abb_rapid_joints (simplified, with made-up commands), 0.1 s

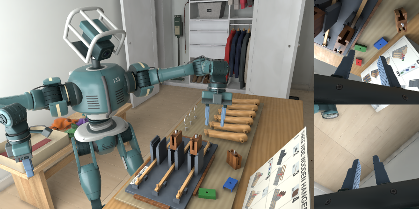R joints 125 75 -114 114 -78 96 -52, 384 -357 170, 1 -1 -100, 100 0 1, 26. L joints 110 58 -95 86 106 -84 -8, 534 305 225, 23 -24 -94, 61 79 -6, 46. Torso joints 348. Base. Camera 1189 -259 678, -82 40 -40, 46 89 -6
T_ROB_R: MoveAbsJ [125.5,74.8,-114.2,114.2,-78.3,95.7,-52.2], v10, fine, tool0;
T_ROB_R: g_MoveTo 25.7;
T_ROB_L: MoveAbsJ [110.0,57.8,-95.3,86.2,105.9,-83.7,-7.5], v10, fine, tool0;
T_ROB_L: g_MoveTo 46.5;
Set_torso [347.6];
Set_base [0.0,0.0,0.0];

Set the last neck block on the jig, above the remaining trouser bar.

T_ROB_L: MoveAbsJ [109.6,54.5,-97.5,77.9,103.0,-88.2,-1.8], v400, fine, tool0;
